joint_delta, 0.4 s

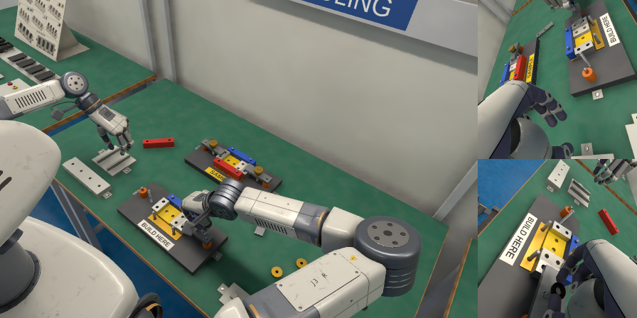R joints 92 41 -109 122 69 -38 19, 423 -30 81, 0 0 -100, 35 94 0, 8, tips 18 30 107, 18 62 108, 6 44 64, -10 42 57, -22 41 52. L joints 77 61 -79 82 118 -74 -70, 547 316 123, 0 0 -100, -9 100 0, 29, tips 15 -25 125, 24 -68 126, 6 -69 125, -10 -40 66, -22 -39 59. Torso joints 665. Base. Camera -2 -305 832, 66 26 -70, 40 -92 4

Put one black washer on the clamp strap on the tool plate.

R495494497501488491511492t500502498i501496498m500500500r500500500l501499500 L500500500500500500500501t500500500i500500500m500500500r500500500l500500499 B500500500
